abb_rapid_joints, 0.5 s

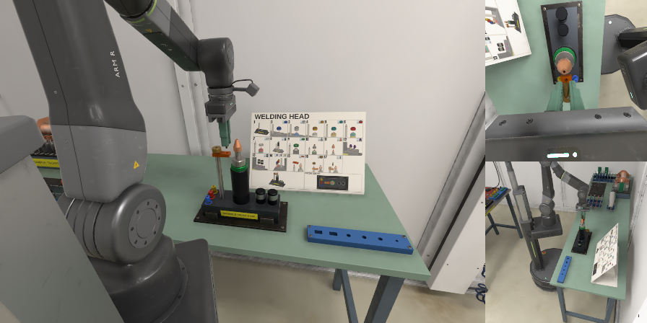R joints 27 15 104 0 61 88, 346 -221 263, 0 0 -100, -91 42 0, 10. Torso joints 495. Base. Camera -247 -154 504, 87 -16 -46, -22 -97 -6
MoveAbsJ [27.2,15.1,103.7,0.0,61.2,87.7], vmax, fine, tool0;
g_MoveTo 10.3;
Set_torso [495.3];
Set_base [0.0,0.0,0.0];

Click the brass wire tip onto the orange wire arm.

MoveAbsJ [27.1,16.6,105.1,0.0,58.3,87.9], vmax, fine, tool0;
g_MoveTo 0.4;
Set_base [0.1,0.1,0.0];
